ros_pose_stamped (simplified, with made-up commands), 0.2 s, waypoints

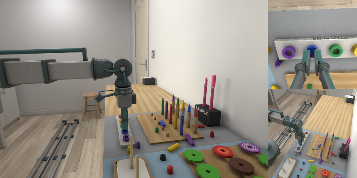R 744 -48 868, 0 0 -100, -2 100 0, 8. Base. Camera 701 -599 1141, 14 96 -22, 99 -15 -2
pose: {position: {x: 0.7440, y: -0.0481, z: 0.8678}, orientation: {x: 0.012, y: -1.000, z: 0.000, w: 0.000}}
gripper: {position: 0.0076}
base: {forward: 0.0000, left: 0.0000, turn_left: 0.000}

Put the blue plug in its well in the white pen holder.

pose: {position: {x: 0.7440, y: -0.0481, z: 0.8650}, orientation: {x: 0.012, y: -1.000, z: -0.001, w: 0.000}}
gripper: {position: 0.0218}
